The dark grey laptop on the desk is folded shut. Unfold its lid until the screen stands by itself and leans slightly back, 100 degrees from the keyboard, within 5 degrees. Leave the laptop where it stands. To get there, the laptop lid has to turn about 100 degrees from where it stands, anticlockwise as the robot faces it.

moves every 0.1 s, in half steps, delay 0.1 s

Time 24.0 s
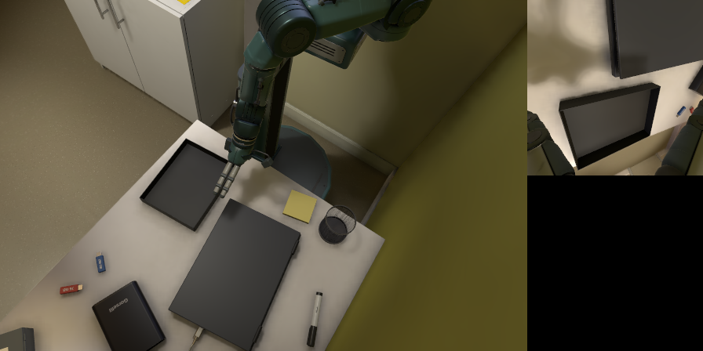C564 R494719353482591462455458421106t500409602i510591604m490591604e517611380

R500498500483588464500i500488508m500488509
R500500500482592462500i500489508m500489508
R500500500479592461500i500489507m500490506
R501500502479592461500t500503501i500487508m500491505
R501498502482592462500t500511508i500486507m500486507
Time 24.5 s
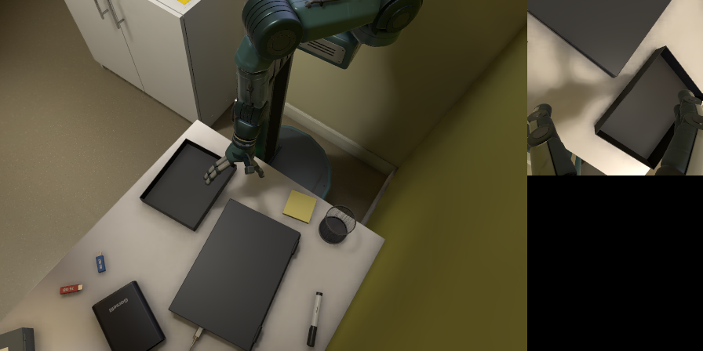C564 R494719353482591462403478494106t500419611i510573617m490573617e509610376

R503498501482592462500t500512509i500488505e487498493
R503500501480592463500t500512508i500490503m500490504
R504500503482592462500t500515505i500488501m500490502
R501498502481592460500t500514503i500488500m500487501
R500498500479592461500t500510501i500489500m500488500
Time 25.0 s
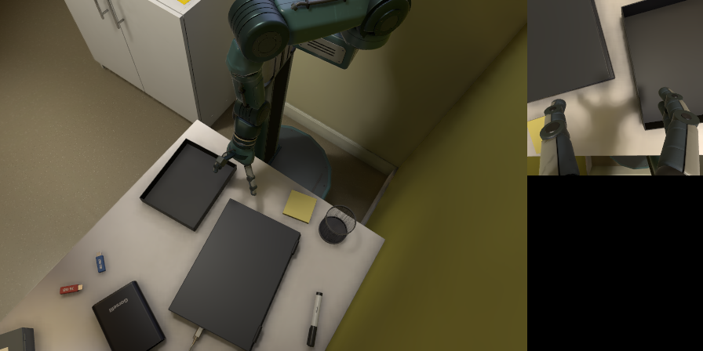C564 R494718353482591462434517573103t500438622i510554624m490557623e503609374

R502500499480592463500t500507500i500489500m500489500
R503500501482592462500t500509500i500489500m500489500
R503498501482592462500t500509500i500496500m500490500
R503498501481586465500t500509500i500496500m500496500
R504498495479552482500t500509500m500497500
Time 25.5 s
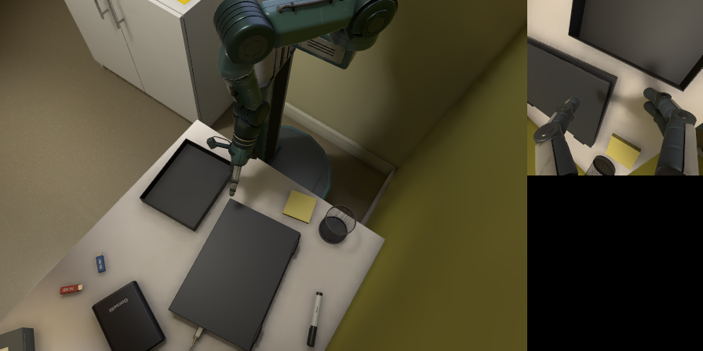C564 R494718353482591462514540590075t500451623i510540623m490541623e499610372

R508498489477516503500t500503500i500499500m500499500
R509500486475500513500t500505500i500493499m500492499
R509504486472498515500t500501500i500499500m500499500
R506508486470498516500t500501500i500499500m500499500
R505510484470498516500t500502499i500502500m500503500
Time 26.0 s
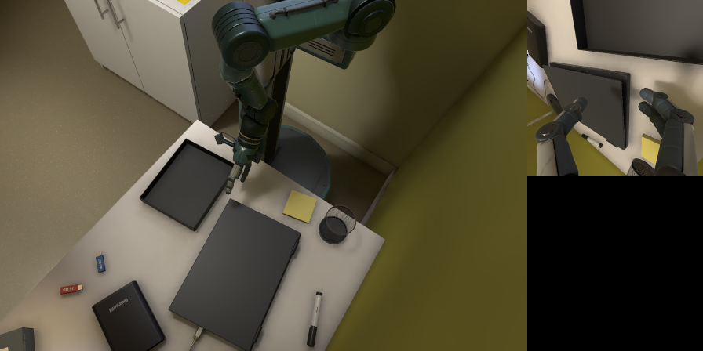C564 R495719349473578444532562571063t500459623i510536623m490536623e498620378

R503514485471498518500
R502520487471498518500t500502500m500501500
R501524488472498515500
R500524487472498515500
R499522489477498512500
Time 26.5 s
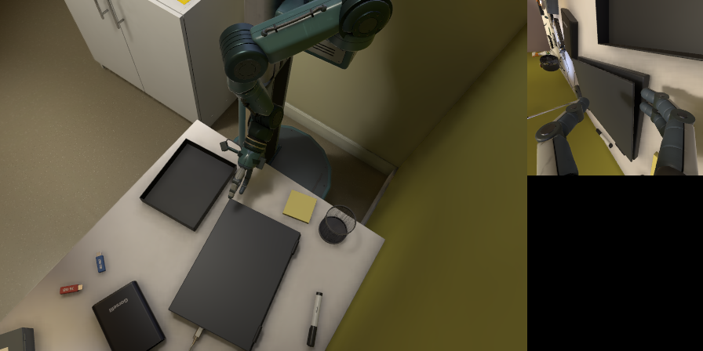C564 R495724344464555425520583552062t500461622i510537623m490537623e501639385

R499516494485498510500
R501508497
R502502499498500501500
hold
hold
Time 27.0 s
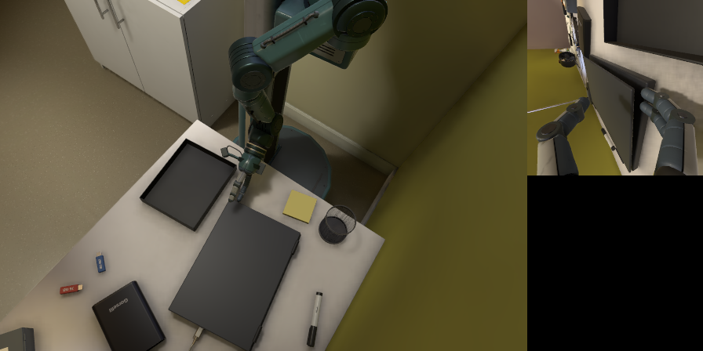C564 R494727343462545419515589543062t500461622i510538623m490537623e503645386

hold
hold
R504500503
hold
R503498501
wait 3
R515500490499498503500t500497500i500504500m500504500
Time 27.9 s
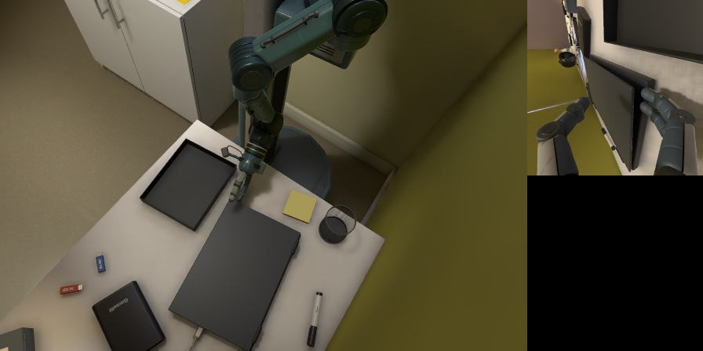C564 R495727343462545419515589543062t500461622i510538623m490537623e503645386

R524500481498494505500
R517500480t500497500i500503500m500503500
R502498483
R494498485
R495500487
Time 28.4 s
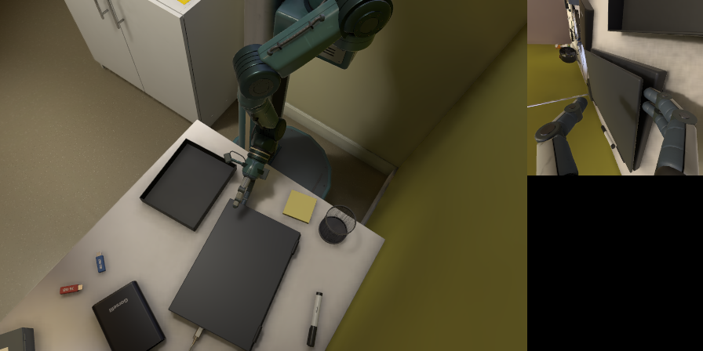C564 R497726338463544418512590543068t500458622i510541623m490541623e506645381

R496500488
R498498492
R498498496
hold
hold
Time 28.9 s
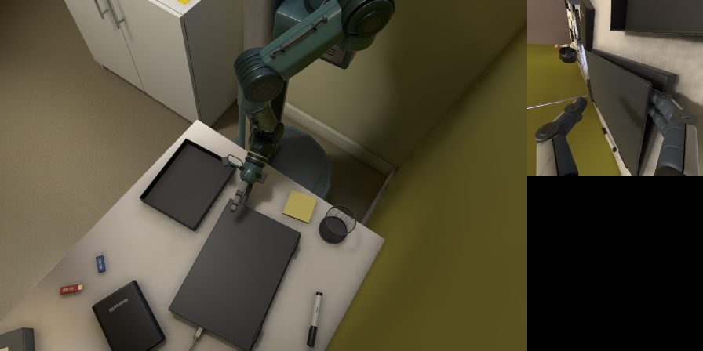C564 R496727336463544418512590543068t500458622i510541623m490541623e507645379

hold
R508502498502492512500
R512504498506482524500
R513504500506480528500
R511502499507480530500m500503500
R511500499507480530500m500505500
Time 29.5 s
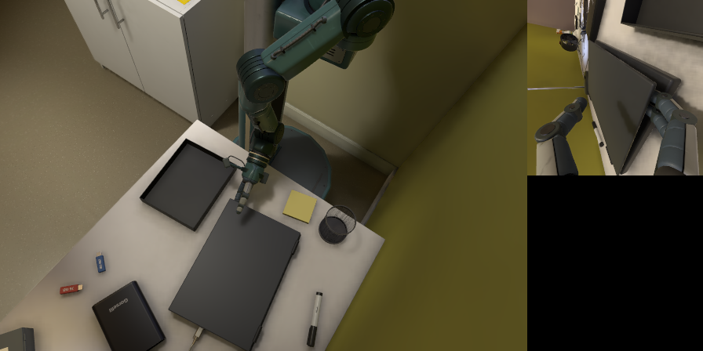C564 R498727335466541415487587547067t500458622i510541623m490537623e509647381

R512502501504482529500m500506500
R510502502504482529500
R508502502505482531500m500508500
R508504502505482531500m500509499
R506504503505482531500i500498500m500510499
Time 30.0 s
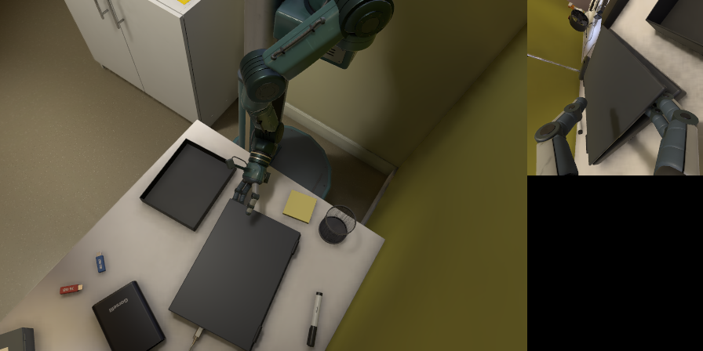C564 R501728335471536411455576546068t500458622i510544623m490536623e510650384

R505504504503482532500m500511499e512514518
R505504504503482532500i500495501m500513499
R506504506503484532500i500493501m500514499
R504506507503484532500i500491501m500515499
R504506507503484532500i500489501m500516499
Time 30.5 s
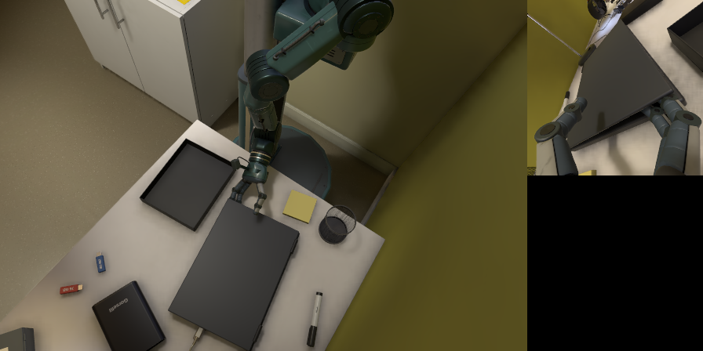C564 R503729336476530408428558538069t500458622i510548623m490535623e513655388

R502506508503484532500i500488501m500518499
R502508508503484532500i500487501m500519498
R502510508503484532500i500487501m500519498
R502510508504484534500i500487500m500520497
R502510508502486533500i500487500m500521497
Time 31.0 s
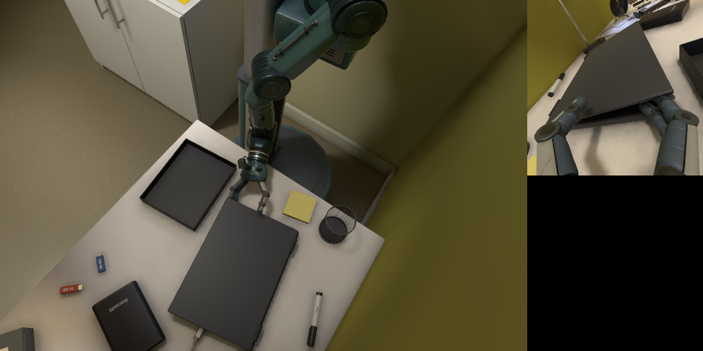C564 R503731338481526405409532526068t500458622i510544623m490538623e516659392

R501512506502488533500i500487500m500520497
R501512506502490533500m500519497
R501512506501492531500
R500512504502494529500
R499508503503496519500m500513498
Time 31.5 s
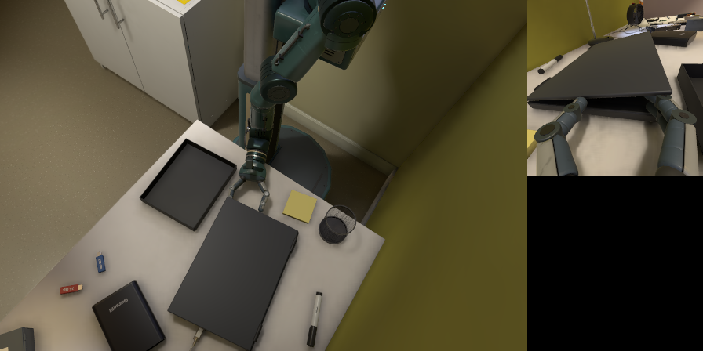C564 R503734340483520404402505518071t500458622i510539623m490546622e520665394

Ri500492500m500509499
Ri500494500m500505499
Ri500495500m500502500
Ri500496500m500500499
R503500501m500498500
R503502501500500504500i500497500m500496501
R504502500502498512500i500498500m500495501
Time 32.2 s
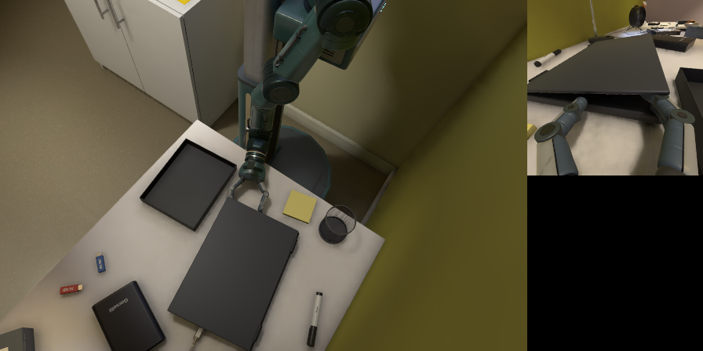C564 R503735340483520404401500517071t500458622i510537623m490550622e522667395

R504502495503504514500i500499500m500494501
R504502491502518508500i500501500m500494501
R503500489501528506500m500494501
R502498487502532504500i500502500m500494501e548498475
R501498488501528502500i500502500m500494501
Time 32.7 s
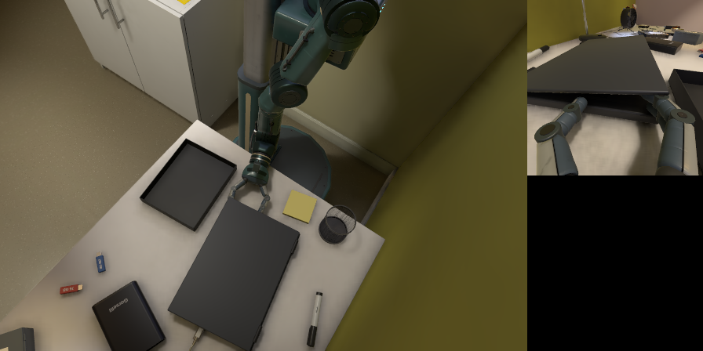C564 R503735338468520407405492531069t500458622i510537623m490545623e530667391

R501498493501518502500i500503500m500494500
R500498496503510505500i500503500m500493500
R496500497509500513500i500504500
R496498500513496520500
R496500500516498526500i500504500m500498500
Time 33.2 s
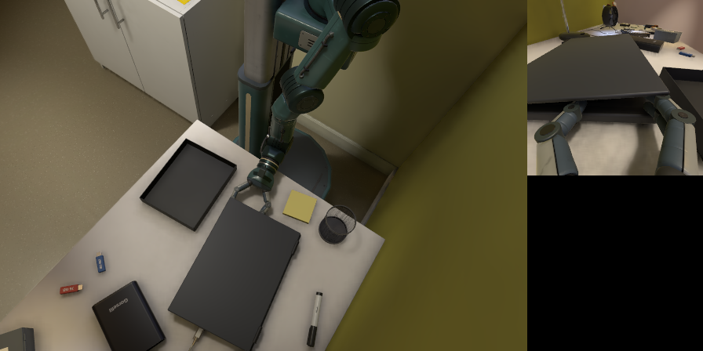C564 R502735337458521412409486540067t500457622i510539623m490539623e534666389

R497500499519500531500m500502500e500494491
R498500501520500533500m500503500
R497500499522500533500t500501500
R496500500523500535500
R497500499524498537500t500501500i500498500e496492488
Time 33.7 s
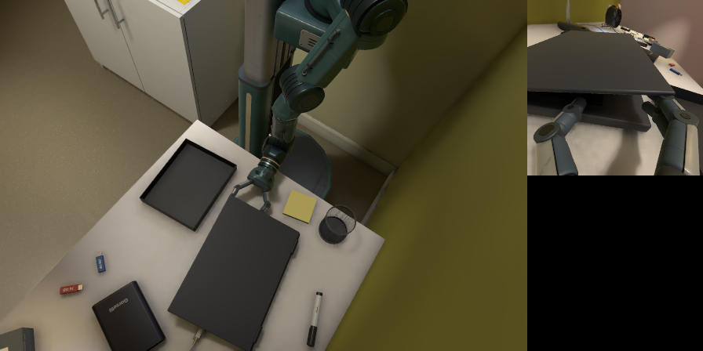C564 R502732337454521414415462536070t500458622i510545623m490540623e534664387

R499500498526498536500i500497500
R501500497522498533500i500496500
R503502496519500526500t500494500i500495500
R501500497511500512500t500492500i500494500
R500496500500500496500t500490500i500493501
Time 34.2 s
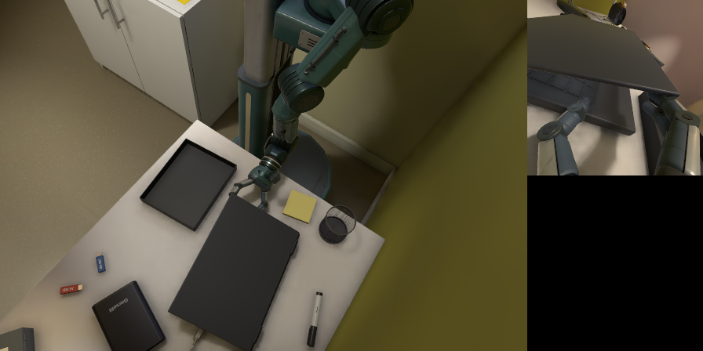C564 R502731337450522416425441529064t500464622i510545622m490541623e533661385

R500494509492498484500t500490500i500494501
R503498523489494479500t500492500i500496501
R512502535488492477500t500498500i500500501
R524504537489490479500t500502500i500502500
R526502527493490486500t500504500
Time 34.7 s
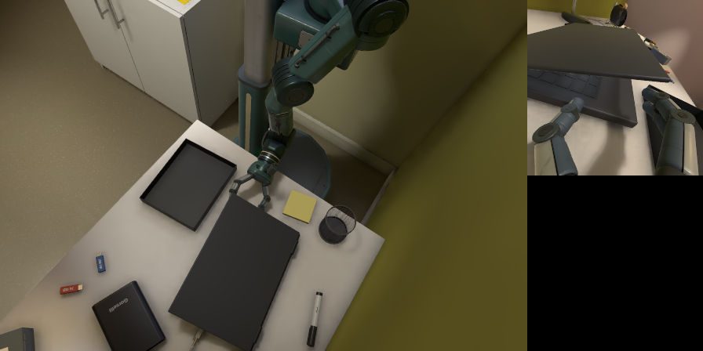C564 R503731342458522412414458530072t500454622i510539624m490541623e526661393

R515500510496494493500
Ri500501500
R500500500
hold
hold
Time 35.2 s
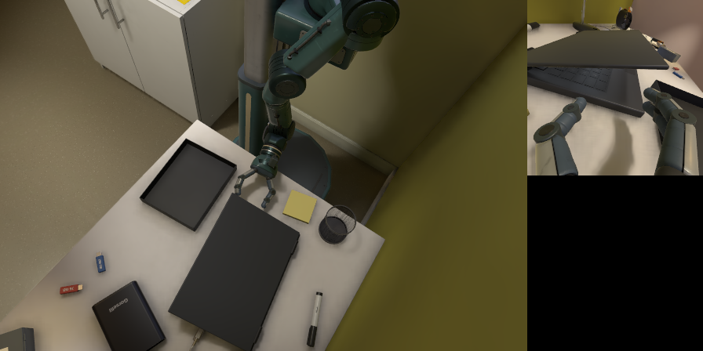C564 R506731344462522410411464528069t500457622i510541623m490541623e525661396

hold
R508498494501502497500t500496500i500505500m500505500
R513498486502504495500t500488500i500513500m500513500
R517498480500506491500t500480500i500521500m500521500
R517498477499506489500t500475495i500525495m500525495
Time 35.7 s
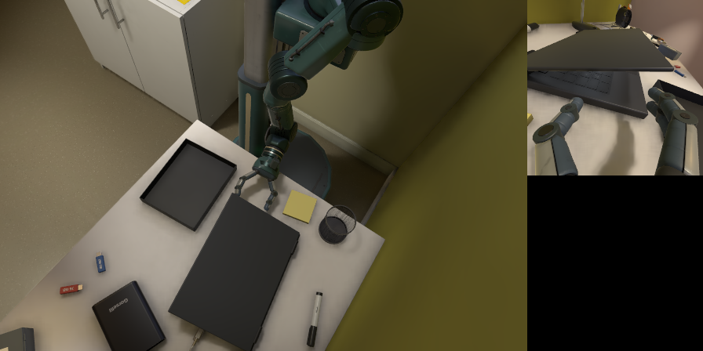C564 R508731342461524411411467531093t500446623i510554624m490553624e525660392

R513500477499508489500t500479493i500522491m500522491
R506502477498508488500t500485492
R493502470500504491500m500508495
R486500465501502497500
R488500468t500499499
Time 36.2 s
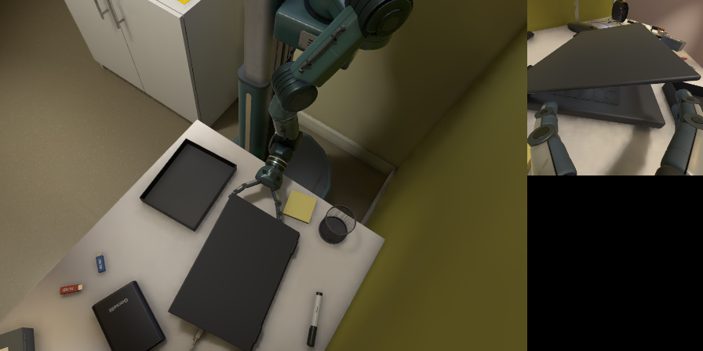C564 R508731334459527413410475535106t500423614i510575616m490575615e529658382

R491502478
R496506488502500504500
R501508497505500509500
R504504498507500517500
R507502496511498526500
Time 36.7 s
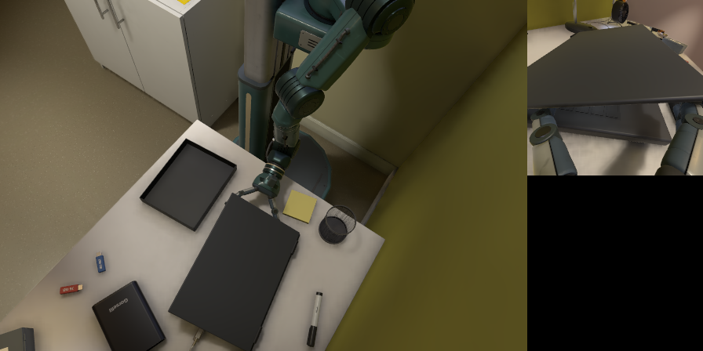C564 R507731330457525413411470535106t500423614i510575615m490575615e532659380

R509498495512496532500
R508496494512494539500
R510494493510492544500
R512494493510490549500
R512496493511488551500i500497502
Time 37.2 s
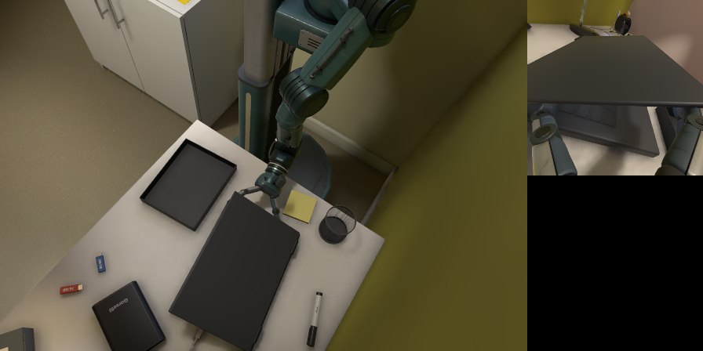C564 R509727329458517411418450529106t500424614i510579613m490575615e535660381

R511496492513488550500t500502501i500497502m500499501
R513496491513490550500t500504502i500494503m500496502
R517494489511488551500e514512504
R516494487512488548500i500494504e501508497
R514494488512488548500t500498499
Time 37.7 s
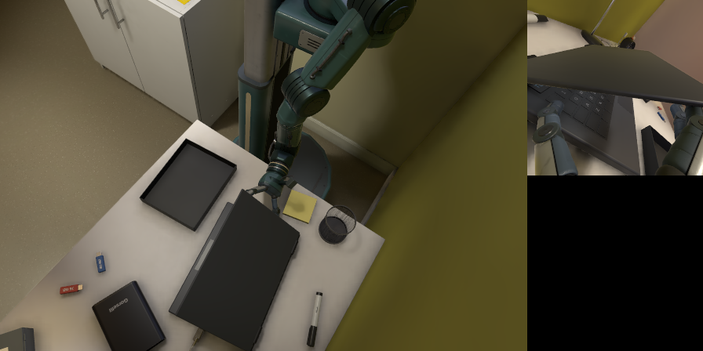C564 R512724328466508406435426517106t500431618i510579612m490572617e535662382

R513494486512486548500t500496498i500495503m500501500
R515494485511486546500t500494497i500495503
R517496484511486546500i500496503m500502499
R515498485510486540500t500493497
R503500489504496520500
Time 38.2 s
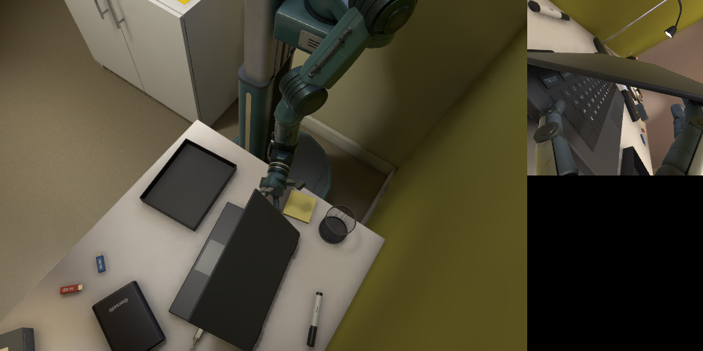C564 R516721325477506403457410504106t500433619i510580612m490574616e534660382

R494502497498508501500t500492496m500501499
R493502499499508498500
R496502500499504503500t500491495m500502499
Rt500490494
Rt500489493
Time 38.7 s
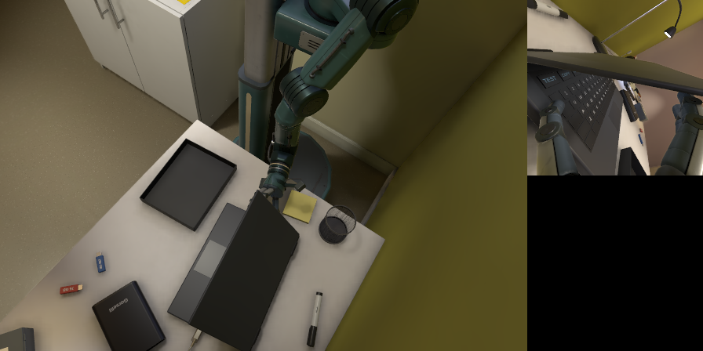C564 R515721325474506404456411507106t500431619i510576615m490576615e534660382

Rt500487492
Rt500486491
Rt500485490
R501504502503500501500t500484488i500501499
R497496504497500490500t500475478i500510493m500509493
R492490506491500480500t500470471i500514490m500513490
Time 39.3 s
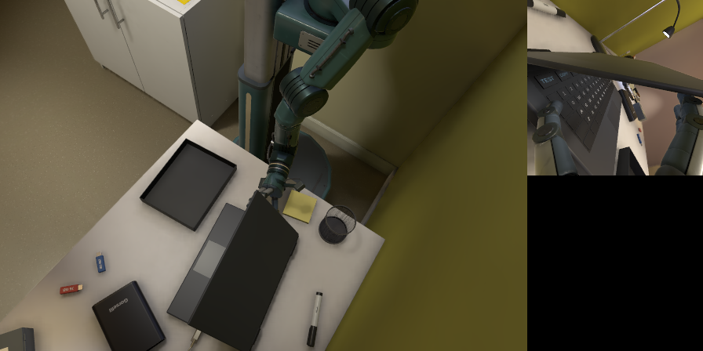C564 R514720325473505404453412509106t500425614i510578613m490578614e533660382

R488492504495506478500t500472470
R489498497500512482500t500477473
R493502495502514483500t500482476m500505496
R490500494502514487500t500483476
R496502493502506499500t500490488
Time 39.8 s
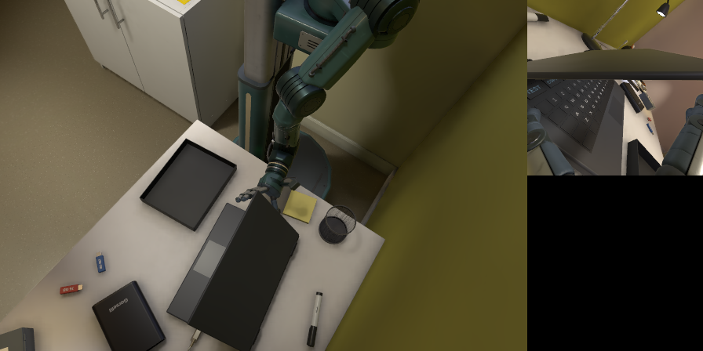C564 R511719324465508407440422516106t500412604i510589605m490588607e532657378

R506508494502496512500t500495496
R511508494504492520500t500497498
R511510494507492521500
R504512495504494516500t500495495
R497510495t500492493
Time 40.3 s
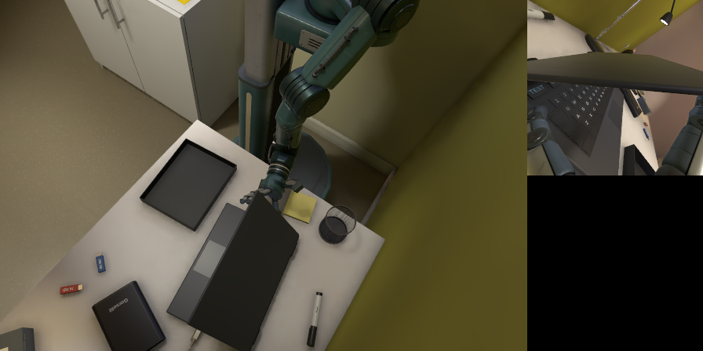C564 R513719324470507405447416511106t500417609i510589605m490588606e534658378

Rt500489490
Rt500488489
R498508496501502511500t500487487
R503508496502498517500t500486486
R508506494504494525500t500486484
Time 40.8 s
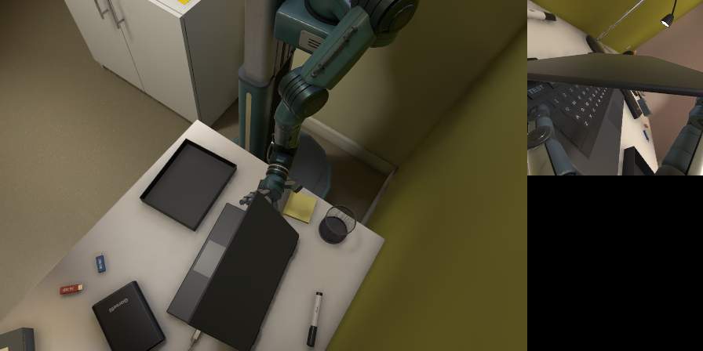C564 R513718323471506404448415510106t500417610i510589605m490588606e533658379

R511504492509490534500t500484482
R515502490510486540500t500483481
R523502488512484544500t500482479
R526502489514482544500t500482478i500498502
R527504488514480544500t500481477
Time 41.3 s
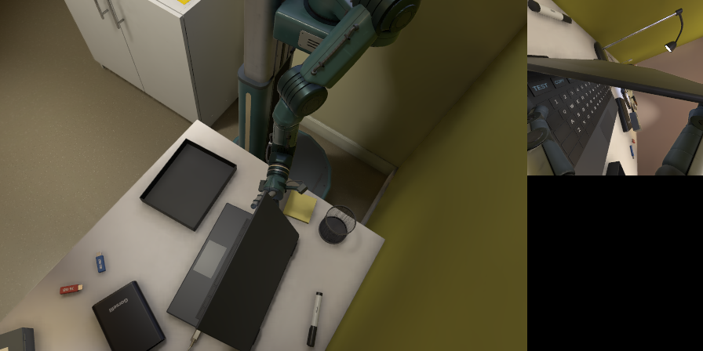C564 R518717321482507402470405498106t500417607i510592603m490588606e532655378

R529506487516480543500t500481478i500497503
R528508485518482543500t500480477i500496503
R529510487520480542500i500496504
R527514488519480540500t500480476
R527514488518480538500i500498502
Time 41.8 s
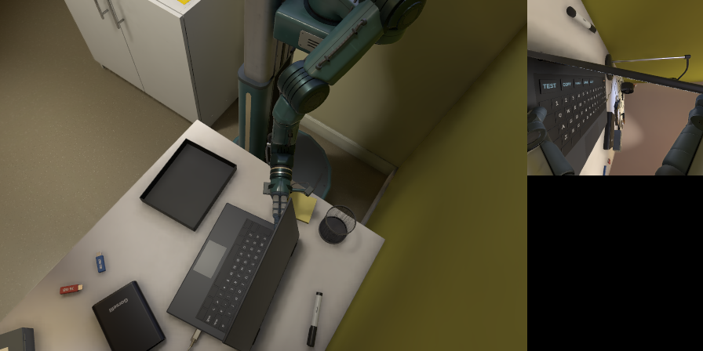C564 R524716318496516401501401483106t500417607i510590604m490588606e532650377

R530516489520480537500t500480477
R528518489520482537500
R527520490518484534500t500480477i500496504
R523520492518484529500t500480477i500495504
R520520494515488524500t500480477
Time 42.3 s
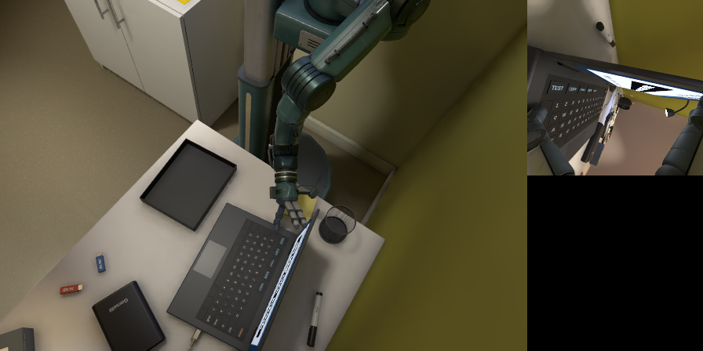C564 R530718315504529404527408473106t500417607i510591603m490588606e534645374

R514518497510492515500t500480477e517498502
R503510501501500502500t500480477e508508507
R493504504493508490500t500480477
R491504505493508490500t500481478i500502499
Rt500481478i500504497
